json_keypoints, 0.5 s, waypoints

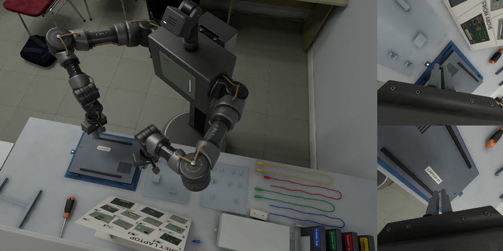R 557 -168 124, 32 6 -94, 94 7 33, 8. L 507 120 124, 31 -10 -95, 83 -45 32, 7. Base. Camera 596 495 1239, -32 -30 -90, -68 73 0
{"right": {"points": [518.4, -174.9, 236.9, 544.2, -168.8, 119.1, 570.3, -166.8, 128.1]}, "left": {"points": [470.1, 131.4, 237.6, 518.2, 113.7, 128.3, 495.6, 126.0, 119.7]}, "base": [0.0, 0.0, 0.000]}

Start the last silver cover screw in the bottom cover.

{"right": {"points": [517.0, -176.3, 236.6, 547.0, -170.2, 120.2, 565.8, -168.9, 126.8]}, "left": {"points": [469.4, 131.0, 238.6, 514.2, 114.4, 128.1, 497.6, 123.7, 121.8]}, "base": [6.6, 0.1, 0.016]}
